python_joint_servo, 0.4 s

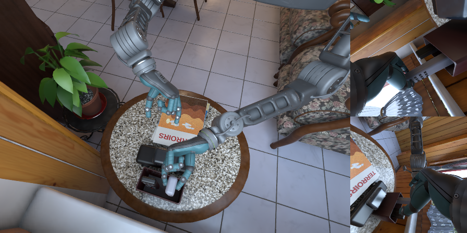R joints -1 41 -2 120 73 -65 -85, 489 -237 684, 62 7 -78, -6 100 4, 50, tips 15 3 124, 15 91 126, 6 44 74, -10 41 65. L joints 30 -3 -52 68 -50 -13 -14, 655 -151 660, 100 2 -10, -2 100 -2, 9, tips 16 -31 124, 16 -65 125, 6 -45 63, -10 -43 55. Torso joints 274. Base. Camera 703 -138 1135, -44 -12 -89, -30 95 2
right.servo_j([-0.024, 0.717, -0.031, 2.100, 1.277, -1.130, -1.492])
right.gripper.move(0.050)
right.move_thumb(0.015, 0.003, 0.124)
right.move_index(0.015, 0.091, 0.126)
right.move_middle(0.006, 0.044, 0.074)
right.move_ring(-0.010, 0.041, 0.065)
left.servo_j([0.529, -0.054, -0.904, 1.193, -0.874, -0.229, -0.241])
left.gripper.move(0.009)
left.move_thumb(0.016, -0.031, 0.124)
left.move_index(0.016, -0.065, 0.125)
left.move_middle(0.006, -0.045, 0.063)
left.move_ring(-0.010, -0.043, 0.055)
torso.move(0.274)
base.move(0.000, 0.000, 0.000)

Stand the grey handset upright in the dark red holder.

right.servo_j([-0.020, 0.716, -0.033, 2.099, 1.276, -1.130, -1.491])
right.gripper.move(0.049)
right.move_thumb(0.014, 0.002, 0.124)
right.move_index(0.015, 0.091, 0.125)
right.move_ring(-0.010, 0.041, 0.066)
left.servo_j([0.477, -0.131, -0.816, 1.027, -1.642, -0.140, 0.412])
left.gripper.move(0.000)
left.move_thumb(0.016, -0.045, 0.120)
left.move_index(0.017, -0.051, 0.121)
left.move_middle(0.006, -0.044, 0.063)
left.move_ring(-0.010, -0.043, 0.056)
